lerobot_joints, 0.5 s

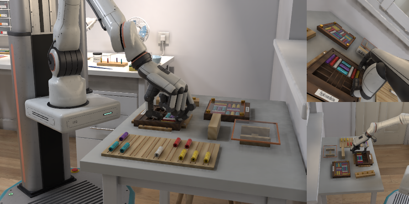R joints 10 11 115 36 38 -84, 621 6 17, 0 1 -100, 87 50 0, 23, tips 24 34 155, 24 95 156, 9 63 94, -13 59 84, -31 58 76. Torso joints 313. Base. Camera 1339 -788 377, -68 68 -27, 71 71 1
{"j1.pos": 10.0, "j2.pos": 10.7, "j3.pos": 114.7, "j4.pos": 35.8, "j5.pos": 38.2, "j6.pos": -83.8, "grip.pos": 17, "thumb_x.pos": 23.8, "thumb_y.pos": 34.3, "thumb_z.pos": 154.9, "index_x.pos": 24.4, "index_y.pos": 94.7, "index_z.pos": 156.0, "middle_x.pos": 9.2, "middle_y.pos": 62.8, "middle_z.pos": 94.2, "ring_x.pos": -13.5, "ring_y.pos": 59.5, "ring_z.pos": 84.4, "little_x.pos": -30.9, "little_y.pos": 57.9, "little_z.pos": 76.0, "t1.pos": 313.1, "forward.pos": 0.0, "left.pos": 0.0, "turn_left.pos": 0.0}

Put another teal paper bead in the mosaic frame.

{"j1.pos": 10.1, "j2.pos": 6.8, "j3.pos": 114.3, "j4.pos": 23.1, "j5.pos": 32.9, "j6.pos": -56.4, "grip.pos": 19, "thumb_x.pos": 23.2, "thumb_y.pos": 33.7, "thumb_z.pos": 155.0, "index_x.pos": 23.4, "index_y.pos": 99.7, "index_z.pos": 156.0, "middle_x.pos": 9.3, "middle_y.pos": 61.8, "middle_z.pos": 104.6, "ring_x.pos": -14.7, "ring_y.pos": 59.6, "ring_z.pos": 90.4, "little_x.pos": -30.3, "little_y.pos": 55.2, "little_z.pos": 83.2, "t1.pos": 313.1, "forward.pos": 0.0, "left.pos": 0.0, "turn_left.pos": 0.0}
